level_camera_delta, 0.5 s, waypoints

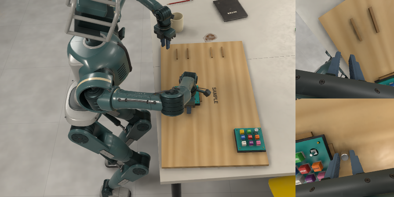R 84 1416 1139, -1 100 0, -1 0 -100, 25. L -12 1339 1517, 0 100 0, 74 0 -68, 22. Base. Camera 1450, -6 76 65, 100 8 0

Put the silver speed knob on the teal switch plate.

R500500500500500500475 L500500500 B500500500
